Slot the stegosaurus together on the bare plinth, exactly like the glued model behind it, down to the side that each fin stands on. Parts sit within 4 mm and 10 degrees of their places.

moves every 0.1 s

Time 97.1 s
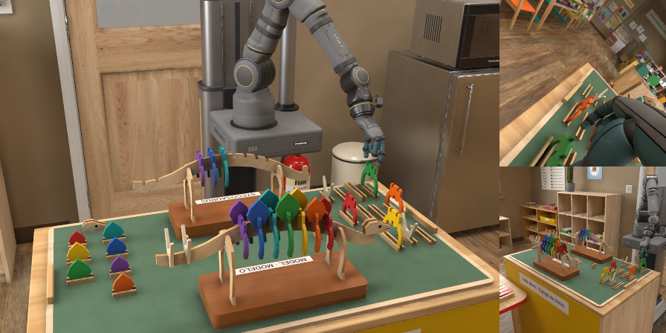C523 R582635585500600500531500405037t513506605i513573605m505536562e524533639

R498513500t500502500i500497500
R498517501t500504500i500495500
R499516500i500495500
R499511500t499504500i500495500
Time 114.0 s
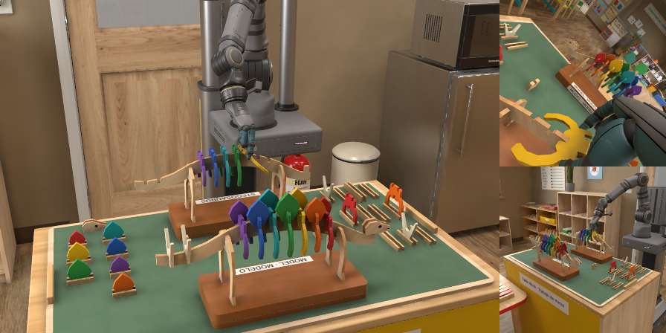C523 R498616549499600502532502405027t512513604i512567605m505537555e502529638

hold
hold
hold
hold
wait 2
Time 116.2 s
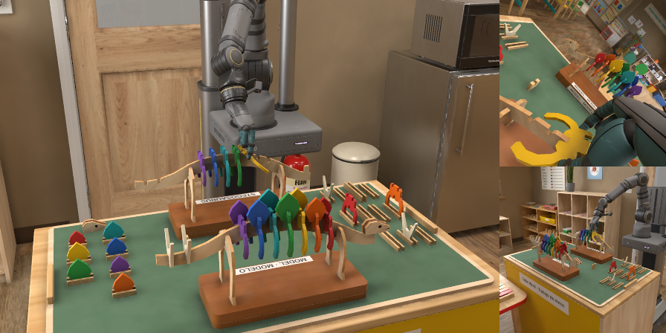C523 R498616549499600502532502405028t514512605i512567606m505537555e502530638

hold
hold
hold
hold
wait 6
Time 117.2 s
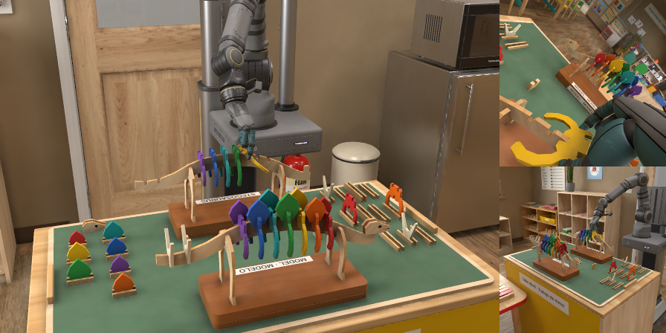C523 R498616549499600502532502405027t513512604i512567606m505537555e502530638

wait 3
Rt500506500
hold
R500500499
R500497499
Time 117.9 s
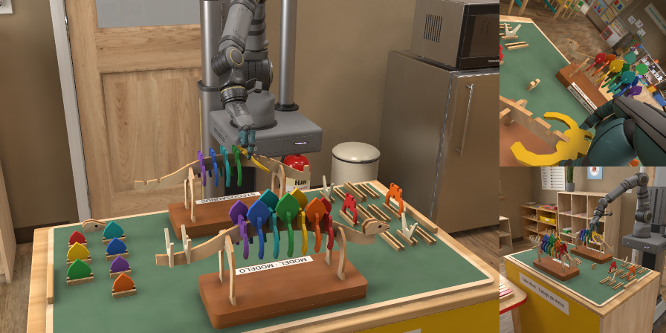C523 R498616549499600502532502405028t513512605i512567606m505537555e502530638

R500496499
hold
R500497500
hold
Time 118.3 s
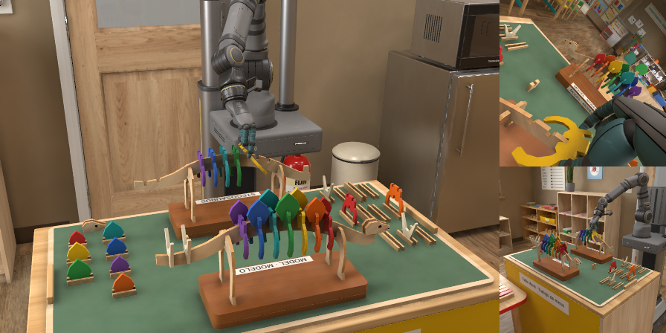C523 R498615549499600502532502405028t513512605i512567606m505537555e502529638

hold
hold
R499498499504501495500
R499496498508503489500
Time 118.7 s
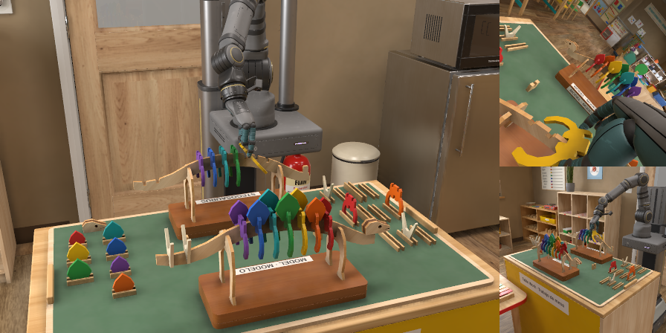C523 R498615549500600503532503405027t513512605i512567606m505537555e502529638

R498496498511504484500
R499496498512505482500
R499497498513505481500e500507478
R499497498513505481500
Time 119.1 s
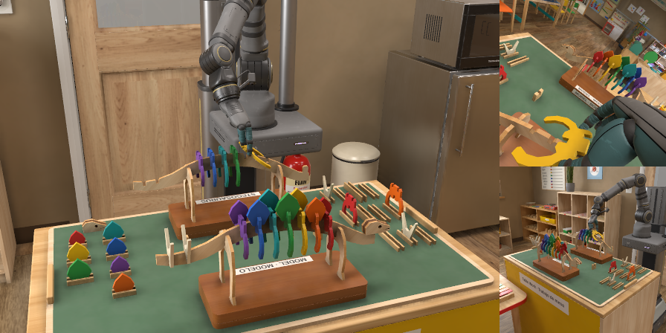C523 R498613549518597515528509405027t513512605i512567606m505537555e501531633

R499498499513505481500
R498498499513505481500
R498498499513505482500
R499498499513505482500
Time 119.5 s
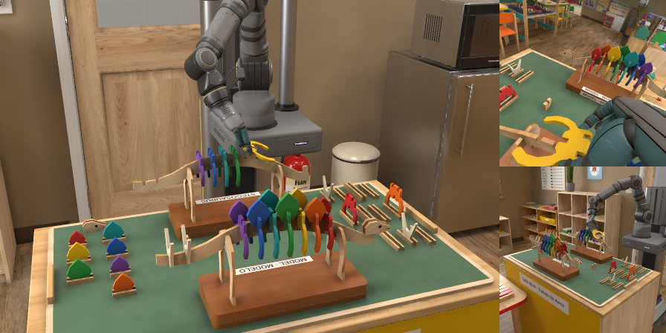C523 R498612549539588527526518405027t513512605i512567606m505537555e500534625

R499498499513505481500
R500499499513505481500
R500499499513505481500
R500500500513505482500
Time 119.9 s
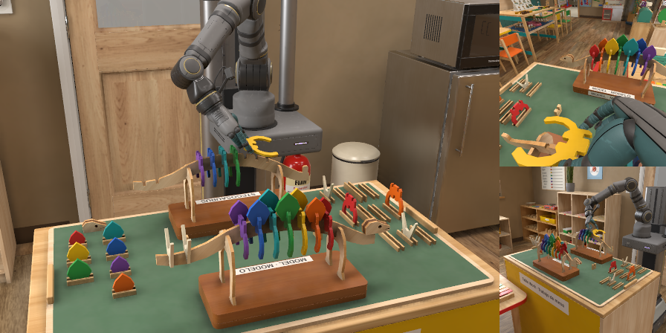C523 R499612549557574537525527407027t513512605i512567606m505537555e497538618

R501501500512505483500
R501502500510504485500
R501502500507503489500
hold
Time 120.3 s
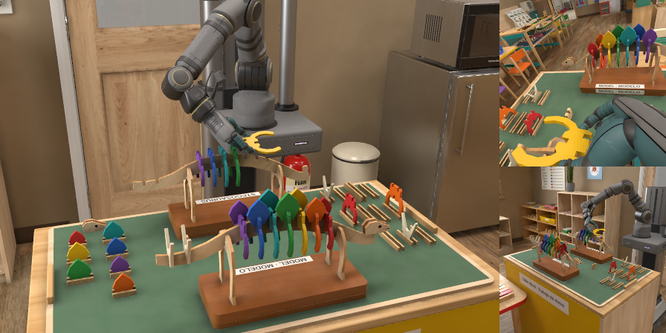C523 R500612549570558542526534409027t513512605i512567606m505537555e494542613

hold
hold
hold
R500498500497499507500
